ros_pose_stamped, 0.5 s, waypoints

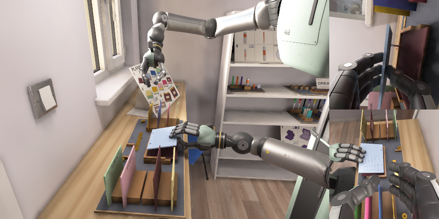R 582 -151 250, 1 71 -71, 100 0 1, 12, tips 0 -16 145, 23 14 146, 0 14 146, -23 14 146. L 480 -7 81, 98 -21 -4, -5 -2 -100, 0, tips 0 8 144, 23 -7 146, 0 -7 146, -23 -7 146. Base. Camera 473 642 455, 7 -92 -38, -100 -7 0
right_pose: {position: {x: 0.5816, y: -0.1506, z: 0.2504}, orientation: {x: -0.652, y: -0.654, z: -0.274, w: 0.269}}
right_gripper: {position: 0.0125}
right_thumb: {thumb_x: 0.0000, thumb_y: -0.0159, thumb_z: 0.1445}
right_index: {index_x: 0.0230, index_y: 0.0143, index_z: 0.1464}
right_middle: {middle_x: 0.0000, middle_y: 0.0143, middle_z: 0.1464}
right_ring: {ring_x: -0.0230, ring_y: 0.0143, ring_z: 0.1463}
left_pose: {position: {x: 0.4804, y: -0.0067, z: 0.0810}, orientation: {x: -0.461, y: 0.556, z: -0.546, w: 0.426}}
left_gripper: {position: 0.0000}
left_thumb: {thumb_x: 0.0000, thumb_y: 0.0080, thumb_z: 0.1440}
left_index: {index_x: 0.0230, index_y: -0.0073, index_z: 0.1464}
left_middle: {middle_x: 0.0000, middle_y: -0.0072, middle_z: 0.1463}
left_ring: {ring_x: -0.0230, ring_y: -0.0072, ring_z: 0.1464}
base: {forward: 0.0000, left: 0.0000, turn_left: 0.000}

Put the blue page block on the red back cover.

right_pose: {position: {x: 0.5816, y: -0.1507, z: 0.2504}, orientation: {x: -0.652, y: -0.655, z: -0.273, w: 0.268}}
right_gripper: {position: 0.0132}
right_thumb: {thumb_x: 0.0000, thumb_y: -0.0162, thumb_z: 0.1446}
right_index: {index_x: 0.0230, index_y: 0.0148, index_z: 0.1464}
right_middle: {middle_x: 0.0000, middle_y: 0.0148, middle_z: 0.1464}
right_ring: {ring_x: -0.0230, ring_y: 0.0148, ring_z: 0.1464}
left_pose: {position: {x: 0.4814, y: -0.0072, z: 0.0670}, orientation: {x: -0.474, y: 0.562, z: -0.538, w: 0.412}}
left_thumb: {thumb_x: 0.0000, thumb_y: -0.0191, thumb_z: 0.1270}
left_index: {index_x: 0.0230, index_y: 0.0101, index_z: 0.1379}
left_middle: {middle_x: 0.0000, middle_y: 0.0102, middle_z: 0.1378}
left_ring: {ring_x: -0.0230, ring_y: 0.0091, ring_z: 0.1385}
base: {forward: 0.0000, left: 0.0001, turn_left: 0.000}
